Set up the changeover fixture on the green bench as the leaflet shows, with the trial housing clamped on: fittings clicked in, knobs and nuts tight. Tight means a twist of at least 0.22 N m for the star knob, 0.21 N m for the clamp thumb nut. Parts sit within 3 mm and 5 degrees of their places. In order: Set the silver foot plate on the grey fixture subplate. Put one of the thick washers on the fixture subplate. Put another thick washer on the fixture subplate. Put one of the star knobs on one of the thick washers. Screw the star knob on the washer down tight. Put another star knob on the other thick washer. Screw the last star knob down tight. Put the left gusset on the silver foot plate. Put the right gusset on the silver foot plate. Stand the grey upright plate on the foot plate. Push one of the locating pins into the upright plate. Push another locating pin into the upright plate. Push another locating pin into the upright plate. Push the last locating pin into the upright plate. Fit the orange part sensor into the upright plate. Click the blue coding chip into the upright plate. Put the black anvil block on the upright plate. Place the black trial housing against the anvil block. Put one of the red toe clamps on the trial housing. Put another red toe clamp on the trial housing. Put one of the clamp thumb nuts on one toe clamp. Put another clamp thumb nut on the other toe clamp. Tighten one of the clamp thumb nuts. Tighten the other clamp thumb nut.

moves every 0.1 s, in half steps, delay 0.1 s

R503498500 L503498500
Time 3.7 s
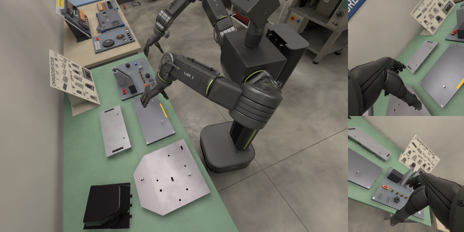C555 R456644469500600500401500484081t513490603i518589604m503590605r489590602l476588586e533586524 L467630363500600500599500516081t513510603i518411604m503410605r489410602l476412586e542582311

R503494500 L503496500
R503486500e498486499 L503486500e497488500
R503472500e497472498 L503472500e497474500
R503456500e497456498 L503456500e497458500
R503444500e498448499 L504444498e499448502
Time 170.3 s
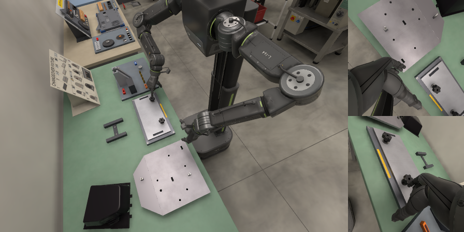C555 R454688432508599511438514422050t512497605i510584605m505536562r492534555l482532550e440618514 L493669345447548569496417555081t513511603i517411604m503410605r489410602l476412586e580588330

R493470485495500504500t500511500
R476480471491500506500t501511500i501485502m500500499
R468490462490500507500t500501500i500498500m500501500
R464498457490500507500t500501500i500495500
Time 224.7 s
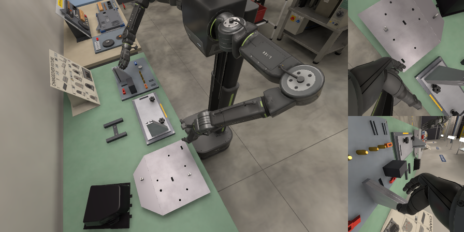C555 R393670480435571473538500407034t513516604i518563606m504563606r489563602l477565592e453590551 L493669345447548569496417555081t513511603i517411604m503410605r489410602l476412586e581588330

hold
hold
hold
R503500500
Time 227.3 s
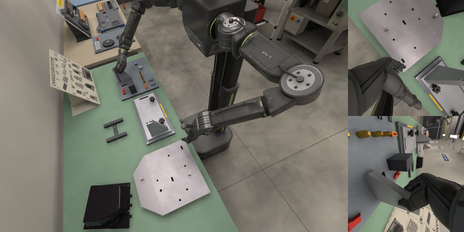C555 R385677476434571474538501408013t514525605i518551605m502551605r489551603l476550592e447595544 L493669345447549569496417555081t513511603i517411604m503410605r489410602l476412586e581588330

R506412499
R509394494498500499500t503544469i499470484l500498500e517444524
R515384486498500496500e523444526
R529390469497498493500e519446518
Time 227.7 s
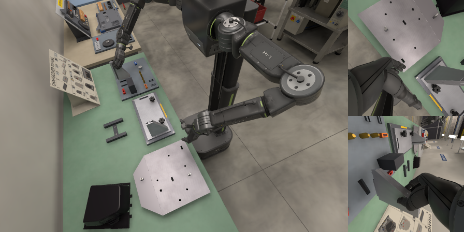C555 R386665476434571474538501407012t518527604i517554606m502550605r490548602l477546591e449587547 L493669345447548569496417555081t513511603i517411604m503410605r489410602l476412586e581588330

R547402448495496489500t500543471i499468483m502487493l500499500e510452507
R565426426495494487500e499462494
R576450410494494484500e487476481
R582472401494494481500e478484472
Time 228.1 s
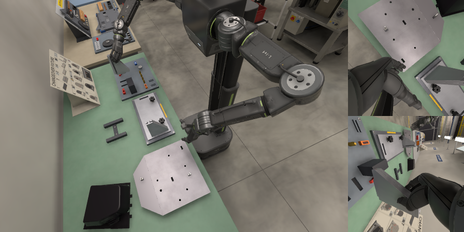C555 R392649469439574471539497408012t518527604i517553606m502550605r490548602l477546591e451579549 L493668345447549569496417555081t513511603i517411604m503410605r489410602l476412586e580588330

R585484398492492480500
R586494399492492480500
R588500400493492478500t499543471
R584516405494492481500
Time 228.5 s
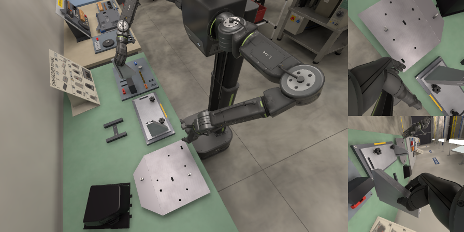C555 R406646452448579467542490410012t518527604i517553606m502550605r490548602l477545591e447576543 L493669345447548569496417555081t513511603i517411604m503410605r489410602l476412586e580588330

R581538410494492481500
R569558424494494484500
R553570442495496487500t498543471m502486493l501500500
R537570462
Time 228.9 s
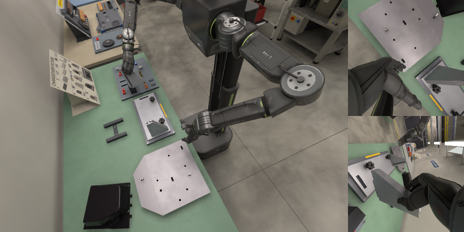C555 R419652436458583463544483412012t517527604i517553606m502550605r490548602l477545592e440578532 L493669345447548569496417555081t513511603i517411604m503410605r489410602l476412586e580588330

R523566482496498495500
R512558494
R507552500
R505540503
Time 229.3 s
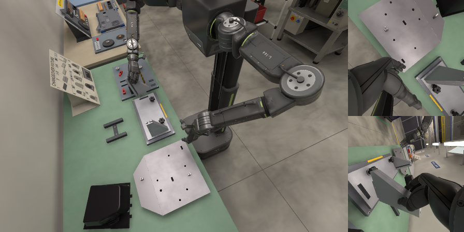C555 R423663430462584461544479413012t516527604i517553606m501550605r490548602l477546592e437588528 L493669345447548569496417555081t513511603i517411604m503410605r489410602l476412586e581588330

Rt498543471m503486493l501498499
R502508504500500500500
hold
hold
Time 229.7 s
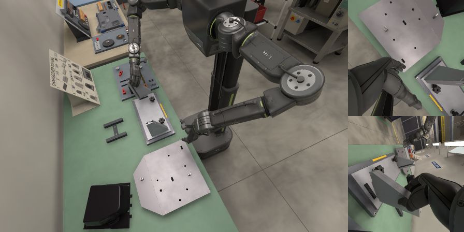C555 R424669431462584461544479413013t515526604i518553606m502551605r489549602l477546592e438594528 L493669345447548569496417555081t513511603i517411604m503410605r489410602l476412586e581588330

hold
Ri498471484m501487494r501495498l502498499
hold
hold
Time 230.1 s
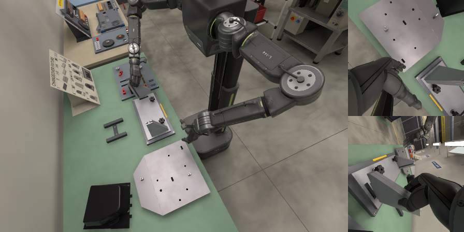C555 R424669431462584461544479413013t514526604i518552606m503551605r490549602l476547592e438594528 L493669345447548569496417555081t513511603i517411604m503410605r489410602l476412586e581588330

R502498501501494498500
R503500500501490496500
R501502498501488496500
R502504501501490496500
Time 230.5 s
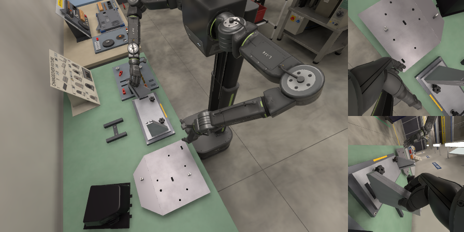C555 R424669430464584460546479414013t514526604i518552606m503551605r490550602l477547592e438594528 L493669345447548569496417555081t513511603i517411604m503410605r489410602l476412586e581588330

R500506503
R501508506
R498506506l503497499
R496502509
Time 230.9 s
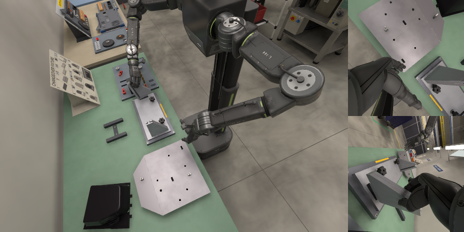C555 R424671430467585459550479416013t514526604i518552606m503551605r490550602l477547592e438596527 L493669345447548569496417555081t513511603i517411604m503410605r489410602l476412586e581588330

R497500505502500501500
R498498499506500502500
R502498487514500505500
R506498477521500508500
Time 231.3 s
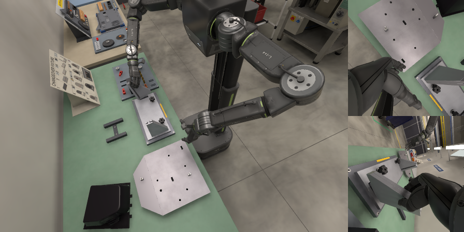C555 R423672431467585460550480416013t514526604i518552606m503551605r490550602l477547592e437596527 L493669345447548569496417555081t513511603i517411604m503410605r489410602l476412586e581588330

R510500473525500513500
R512500476524500517500
R518504486517500524500
R527506497506502529500
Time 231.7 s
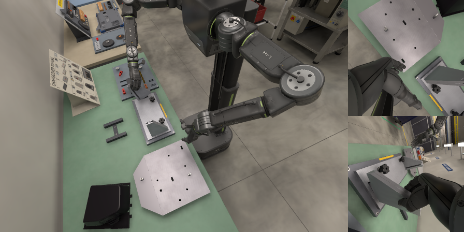C555 R424672427462587470551493414013t514526604i518552606m503551605r490550602l477547592e433585513 L493669345447548569496417555081t513511603i517411604m503410605r489410602l476412586e580588330

R531506505500502532500
R531506508496500529500
R525506506497500522500
R518506506e499514494
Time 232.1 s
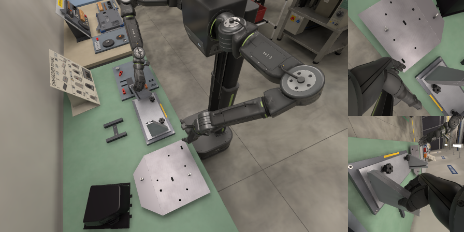C555 R428673426447581473550504414013t514526604i518552606m503551605r490550602l477547592e431579505 L494669345447548569496417555081t513511603i517411604m503410605r489410602l476412586e581588330

R512504504
hold
R505500503i498471483r500495498l504497498
hold
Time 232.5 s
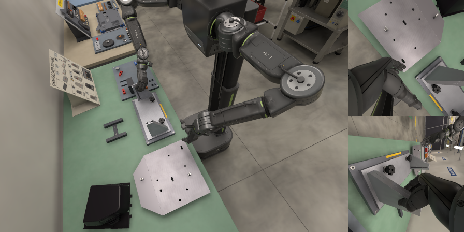C555 R429674426443577472550506413013t514526604i518552606m503551605r490550602l477547592e431580504 L494669345447548569496417555081t513511603i517411604m503410605r489410602l476412586e580588330

hold
Rl503499499
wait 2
R500506503l502499499
R500512503e500520507
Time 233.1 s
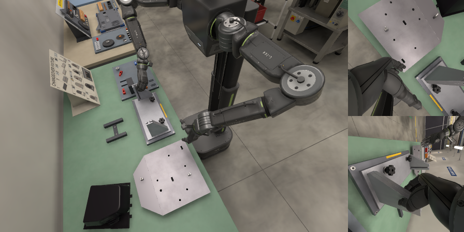C555 R430674426443577472550506413013t514526604i518552606m503551605r489550602l478548591e431581504 L494669345447548569496417555081t513511603i517411604m503410605r489410602l476412586e580588330

R502516504e500524507
R502520504e500532510
Rt501544472l501499500e500522507
Rt509546469i499473486m502486493r501494498l499501501
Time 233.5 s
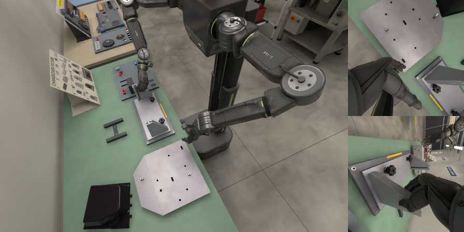C555 R430675427442577472549506413013t511525604i517551605m503550605r489549602l479549591e431583506 L494668345447548569496417555081t513511603i517411604m503410605r489410602l476412586e580588330

R499506502
R500496500
R500490500l500498500e501496508
R502484501e502494511
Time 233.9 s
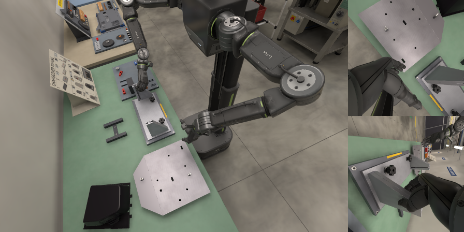C555 R430675427443577472549506413013t514525604i517551605m506550605r490549602l477550592e431583506 L494669345447548569496417555081t513511603i517411604m503410605r489410602l476412586e580588330

R502484501500498500500
hold
Rt504545469i498472485l500498499
hold
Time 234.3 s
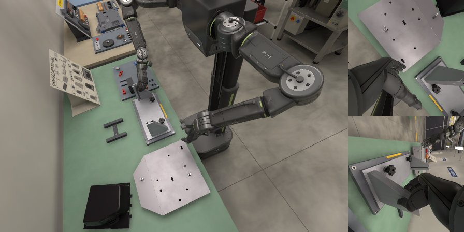C555 R429674427443578472550506414013t516526604i518552606m506551606r490549602l477548591e432583507 L493669345447548569496417555081t513511603i517411604m503410605r489410602l476412586e580588330

hold
R503496502t502538479i498478490m498488494r501495498 L493484507498504499500
R503500502t500514496i499492498m499496499r500498499l501500500 L477466511497508498500
Rt500499500i500501500m500501500r500501500l500501500 L457442519496516495500
R503498502t500499500i500501500m501501500r500502500l500502500e501508508 L438424525496522492500e473502490
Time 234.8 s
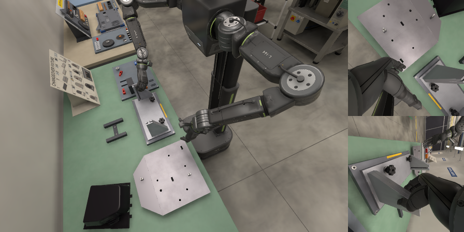C555 R430674427443577472550506414015t516525605i518553606m505551606r490549602l477547591e432583508 L491665346449550570496417556081t513511603i517411604m503410605r489410602l476412586e580588330

R514484508t500499499i500502499m501502499r500502500l500502500e503498517 L419416531494528491500
R527466514t500499499i500502499m501503499r500503500l500503500e504486525 L406416536493532490500e402502469
R541444522500504497500t499496500i500505500m500506500r500506500l500507500e507468535 L397428542492536487500e376500468
R547432526501510496500t498491500i500509500m499510500r500511500l499512501e511464540 L390442544492538487500e358500472
